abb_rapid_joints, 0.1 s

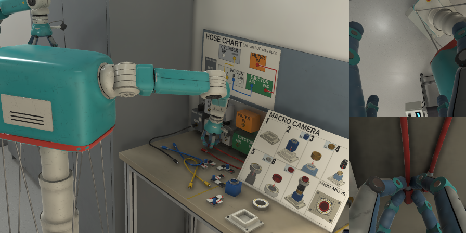R joints 58 70 -87 71 107 -51 -103, 486 -479 31, 9 15 -98, -34 93 11, 13, tips 0 -11 122, 11 0 122, 0 15 122, -14 0 122. L joints 99 62 -46 133 -50 102 11, 240 179 428, 0 0 -100, 0 -100 0, 126, tips 0 73 123, 73 0 123, 0 -73 123, -73 0 123. Torso joints 555. Camera -1181 -843 835, 88 28 -37, 32 -95 3
T_ROB_R: MoveAbsJ [58.4,69.5,-87.4,71.0,106.7,-51.3,-103.3], vmax, fine, tool0;
T_ROB_R: g_MoveTo 12.8;
T_ROB_R: Set_thumb [0.0,-10.8,122.4];
T_ROB_R: Set_index [11.5,0.0,122.4];
T_ROB_R: Set_middle [0.0,15.4,122.4];
T_ROB_R: Set_ring [-13.7,0.0,122.5];
T_ROB_L: MoveAbsJ [99.4,62.4,-45.5,132.9,-49.9,102.2,11.2], vmax, fine, tool0;
T_ROB_L: g_MoveTo 126.1;
T_ROB_L: Set_thumb [0.0,72.7,123.1];
T_ROB_L: Set_index [72.8,0.0,123.1];
T_ROB_L: Set_middle [0.0,-72.8,123.1];
T_ROB_L: Set_ring [-72.8,0.0,123.1];
Set_torso [555.1];

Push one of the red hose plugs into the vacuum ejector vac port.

T_ROB_R: MoveAbsJ [60.1,71.6,-87.7,73.7,106.4,-52.3,-101.9], vmax, fine, tool0;
T_ROB_R: g_MoveTo 0.2;
T_ROB_R: Set_thumb [0.0,-3.8,118.4];
T_ROB_R: Set_index [0.5,0.0,116.4];
T_ROB_R: Set_middle [0.0,3.4,116.4];
T_ROB_R: Set_ring [-1.7,0.0,116.5];
T_ROB_L: MoveAbsJ [99.3,62.4,-45.6,132.9,-50.0,102.3,11.2], vmax, fine, tool0;
